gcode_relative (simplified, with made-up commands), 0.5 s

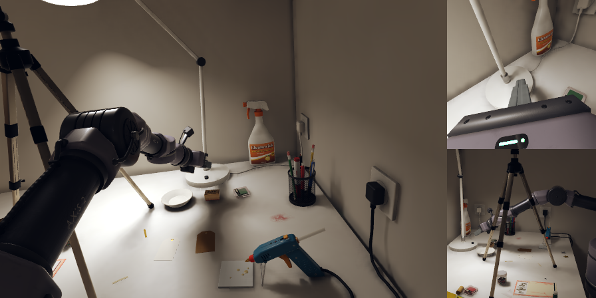R 705 476 89, 80 22 -56, 28 -96 1, 0. Camera 111 -221 480, 66 67 -35, 67 -73 -12

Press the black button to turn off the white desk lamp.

G91 G1 X-0.2 Y11.7 Z-8.8 A0.0 B0.2 C3.4 S0.0
